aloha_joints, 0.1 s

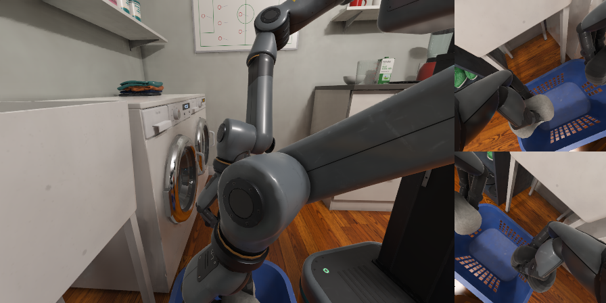R joints 61 23 -119 66 47 -27 105, 531 -53 569, -33 17 -93, 94 -7 -34, 12, tips 18 20 123, 24 48 124, 6 48 125, -13 50 122. L joints 42 27 -80 60 51 -37 48, 558 107 573, -35 -8 -93, -93 17 33, 13, tips 16 -17 123, 23 -46 123, 6 -47 125, -13 -49 121. Torso joints 635. Base. Camera 601 313 884, -20 -93 -31, -98 22 -2
[0.741, 0.472, -1.396, 1.040, 0.887, -0.644, 0.838, 0.14, 0.016, -0.017, 0.123, 0.023, -0.046, 0.123, 0.006, -0.047, 0.125, -0.013, -0.049, 0.121, 1.072, 0.402, -2.075, 1.151, 0.826, -0.478, 1.824, 0.12, 0.018, 0.020, 0.123, 0.024, 0.048, 0.124, 0.006, 0.048, 0.125, -0.013, 0.050, 0.122, 0.635, 0.000, 0.000, 0.000]

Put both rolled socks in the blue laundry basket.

[0.742, 0.486, -1.394, 1.065, 0.881, -0.654, 0.848, 0.00, 0.018, -0.034, 0.121, 0.023, -0.038, 0.120, 0.006, -0.042, 0.122, -0.012, -0.047, 0.121, 1.082, 0.415, -2.065, 1.175, 0.845, -0.492, 1.804, 0.00, 0.018, 0.038, 0.119, 0.023, 0.038, 0.120, 0.006, 0.043, 0.122, -0.012, 0.047, 0.121, 0.617, 0.000, 0.000, 0.000]
